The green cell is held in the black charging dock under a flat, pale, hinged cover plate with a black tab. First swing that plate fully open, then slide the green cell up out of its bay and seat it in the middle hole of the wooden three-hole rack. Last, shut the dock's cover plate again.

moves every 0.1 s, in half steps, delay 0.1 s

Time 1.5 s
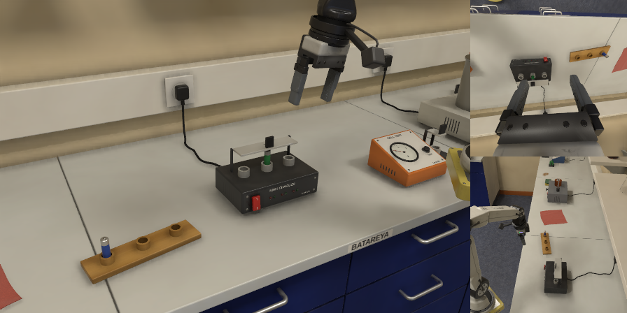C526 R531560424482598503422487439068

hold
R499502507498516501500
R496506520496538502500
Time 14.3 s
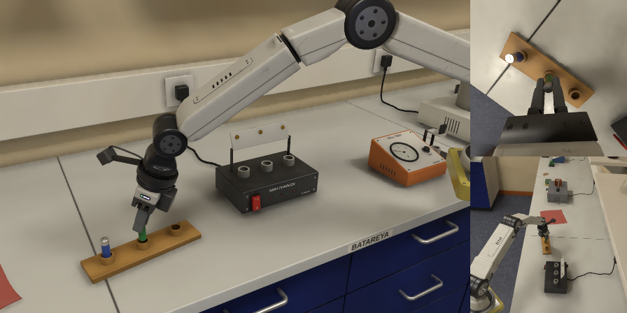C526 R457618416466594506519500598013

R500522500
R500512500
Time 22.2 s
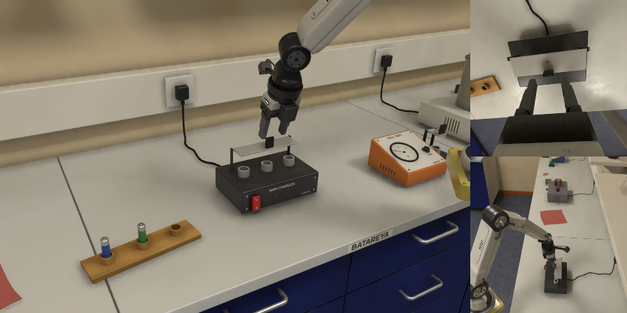C526 R521592467486595527588500547042

R509424482
R508434485500500500510
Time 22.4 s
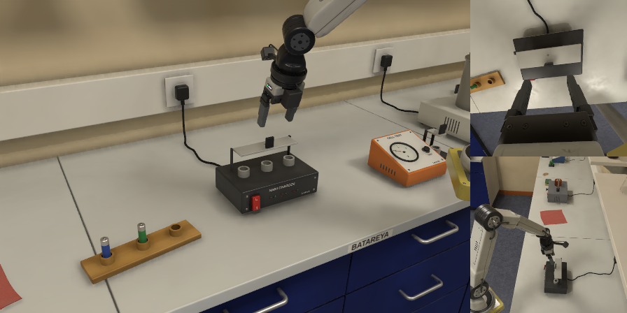C526 R522583464486595527588500547059

R506446488
R503464492
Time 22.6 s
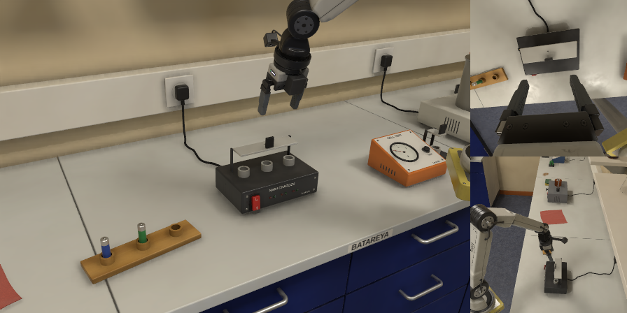C526 R523577463486595527588500547068

hold
hold
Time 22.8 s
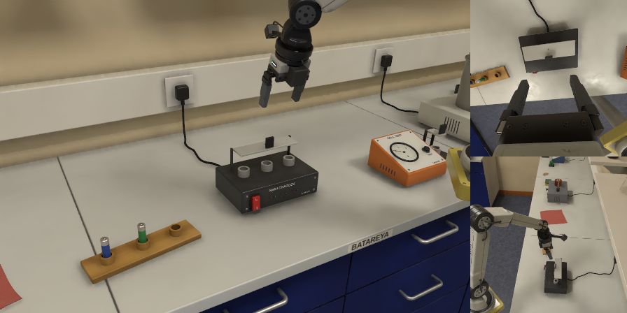C526 R523573462486595527588500547068

hold
hold
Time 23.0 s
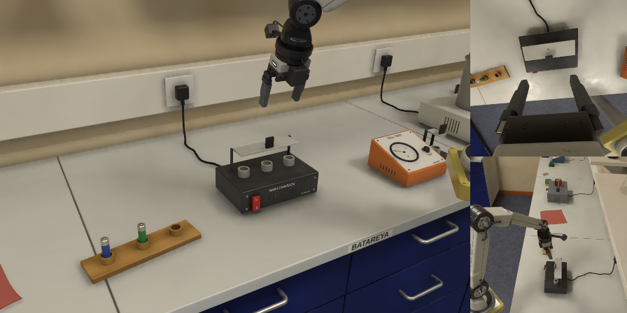C526 R523573462486595527588500547068

hold
hold
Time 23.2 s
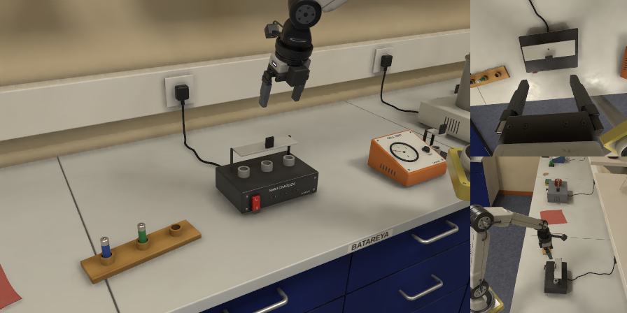C526 R523573462486595527588500547068

hold
hold
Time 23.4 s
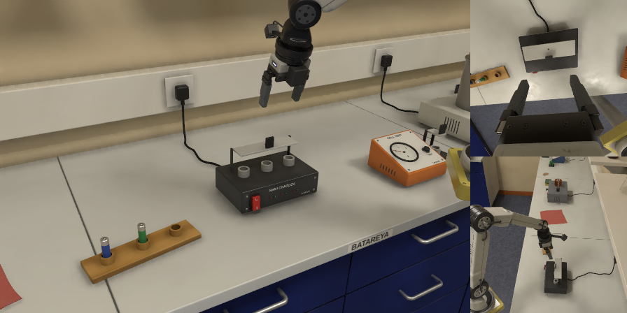C526 R523574462486595527588500547068

hold
hold
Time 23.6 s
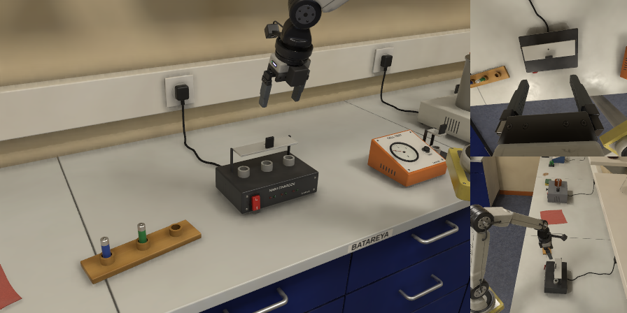C526 R523574462486595527588500547068

done
